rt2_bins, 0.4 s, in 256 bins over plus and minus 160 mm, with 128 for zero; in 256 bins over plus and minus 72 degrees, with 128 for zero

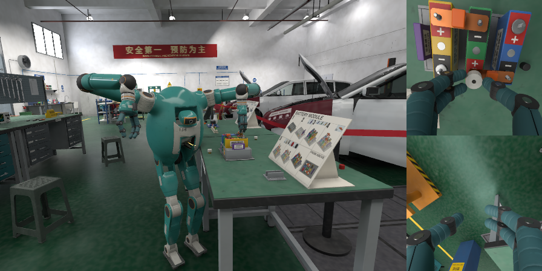R 395 -449 205, 28 -16 -95, -46 84 -28, 31, tips 0 -25 146, 12 24 147, -12 24 147. L 391 225 149, 0 0 -100, -89 46 0, 23, tips 0 21 145, 12 -20 146, -12 -18 146. Base. Camera 1357 -710 378, -81 55 -19, 56 82 -3

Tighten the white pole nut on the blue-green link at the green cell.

0 128 128 128 128 128 128 192 128 128 128 128 128 128 128 128 128 128 126 128 128 128 218 205 128 128 128 128 128 128 128 128 128 128 128 128
